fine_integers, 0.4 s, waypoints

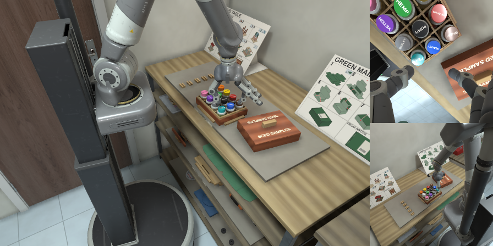R 482 14 988, 8 -5 -100, 89 -45 10, 68, tips 0 -46 176, 30 120 161, 0 45 178, -30 123 158. Base. Camera 81 -791 1633, 19 73 -65, 96 -27 -3
48225,1430,98829,26071,15927,643,6768,0,-4624,17582,3034,12018,16110,0,4474,17793,-3034,12338,15821,0,0,0

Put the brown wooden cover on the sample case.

60108,-9774,98748,22430,21561,406,7274,0,-4885,17576,3034,12522,15639,0,4667,17790,-3034,12500,15725,-3,-1,3
